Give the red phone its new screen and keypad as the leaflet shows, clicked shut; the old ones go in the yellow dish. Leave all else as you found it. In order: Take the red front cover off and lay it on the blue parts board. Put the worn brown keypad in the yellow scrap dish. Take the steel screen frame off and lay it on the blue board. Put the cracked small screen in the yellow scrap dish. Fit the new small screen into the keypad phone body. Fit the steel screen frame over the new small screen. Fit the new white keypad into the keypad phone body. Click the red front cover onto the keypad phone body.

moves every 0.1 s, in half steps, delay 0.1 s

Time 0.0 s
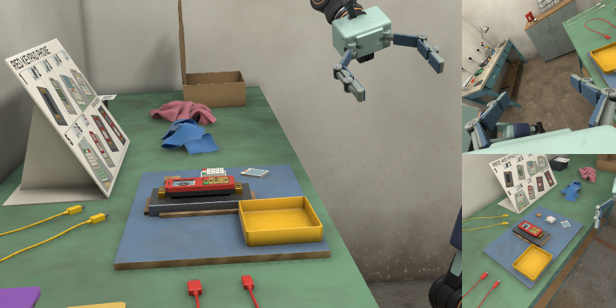C516 R573545510529548417405525482138e597436566

hold
R498502499
R494508499504502500500
R487516495509504500500
R478526491513508500500e496502498
R464538488518512500500e494506499
R453544486522516500500e492506494
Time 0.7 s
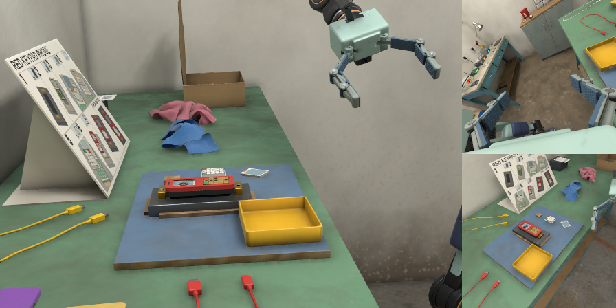C516 R569549509526554420404527488138e596436565

R442548481526520502500e493504487
R432548478529524504500e493504487
R419550478530530507500e491506486
R408546477529536509500e491506484
R402536476527540512500e491506482
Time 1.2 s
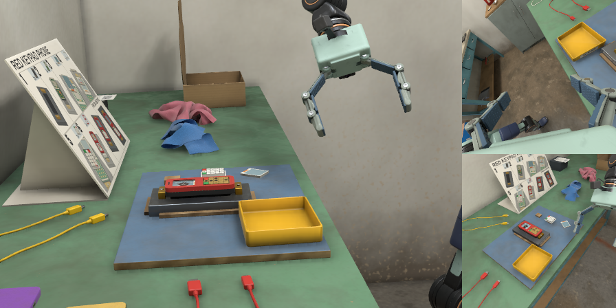C516 R551562503508573432404524515138e593439562

R393526471524546515500e492506480
R391514470518550516500e491508482
R389504471516554517500e490508481
R394498478512556520500e488510480
R405496484508556520500e485514481
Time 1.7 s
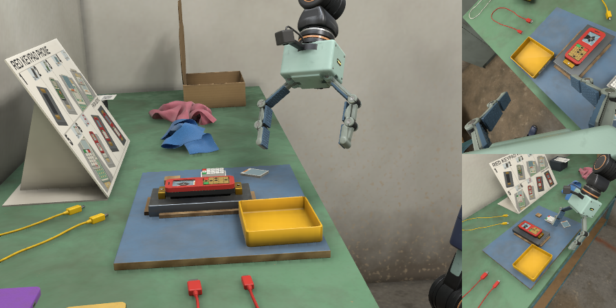C516 R522568496472583452419507559138e589442555

R413490488505556521500e484518483
R422484493500556521500
R429476492496552520500
R440472498495550522500e486516479
R452470497493544521500e489514478
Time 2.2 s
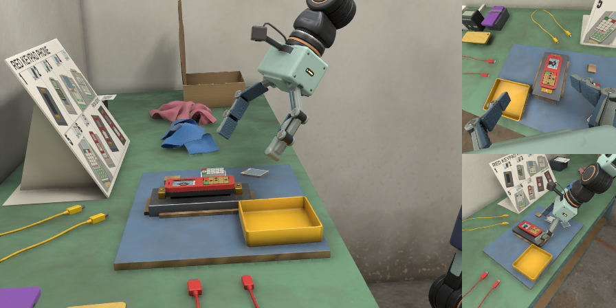C516 R500564493440576476458495591138e586446550

R461468497492540520500e489514483
R472472501492534519500e490514485
R479474500492528516500
R484478501493522512500
R488484501495516509500
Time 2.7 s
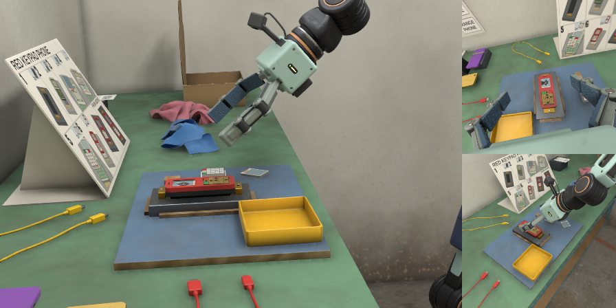C516 R492556493423564493490499600138e583449545

R496490500496510507500
hold
hold
hold
R495516502502500501460
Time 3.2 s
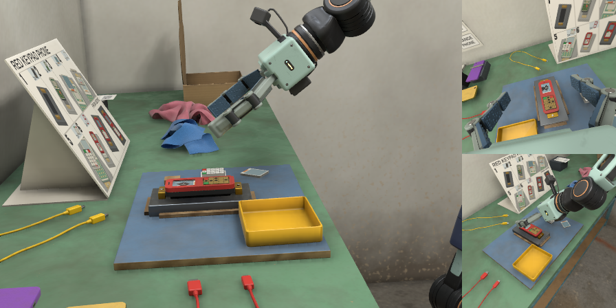C516 R491554493420560497497500600138e583450545

R491532504502500501460
R489550508499500502460
R487558511499502502460
R487556511501502503460
R490548506501500503460
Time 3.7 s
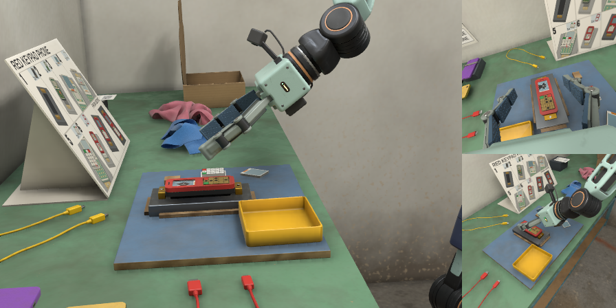C516 R488566495420559498498500600098e577459544

R494534503499500502472
R498524504500500500500
hold
R501504498
hold
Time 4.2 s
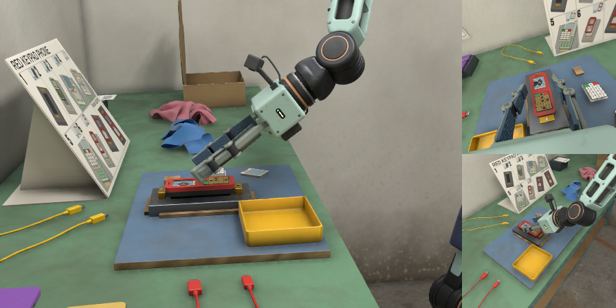C516 R487573496419559498498500600062e574464544

hold
hold
R502506501500498500500
R503514499
R502518501498498499500
R500514500
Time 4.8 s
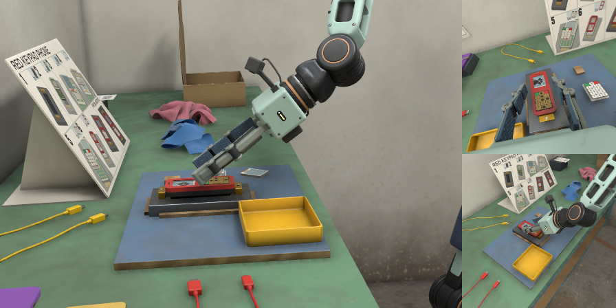C516 R487575495419559497497500600062e574466544

R500508500
hold
hold
hold
R500500500500500500477
hold
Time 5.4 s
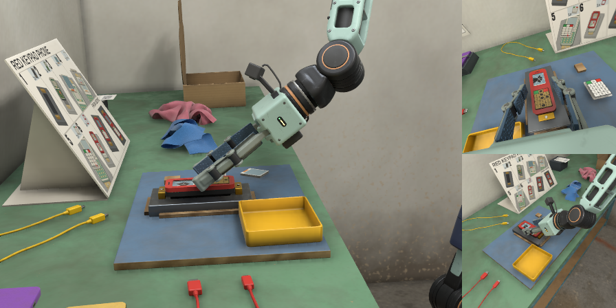C516 R487576495419559497496500600062e573466544

hold
hold
hold
R500500500
hold
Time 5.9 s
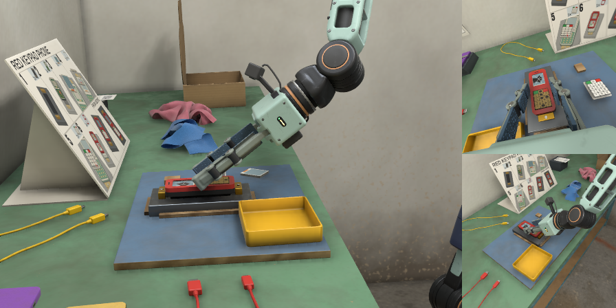C516 R487576495419559497496500600049e573466544

hold
R500492500
R500484500
R501482498
R500484500
R500488500
hold
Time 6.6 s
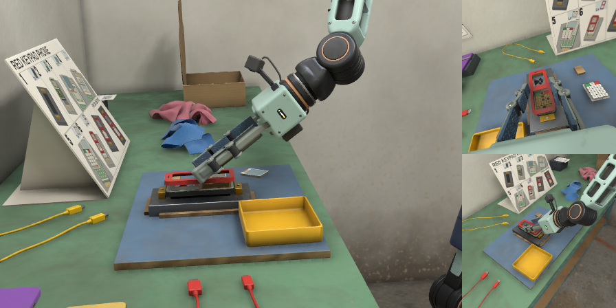C516 R487572495419559497496500600049e575463545

hold
hold
R500486500
R499474493
R494478465
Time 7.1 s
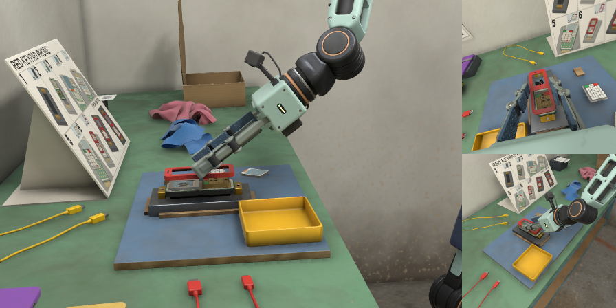C516 R487569495419559497496500600049e576461544

R485488429
R483498403
R482502398501500503500
R484512406
R487526418
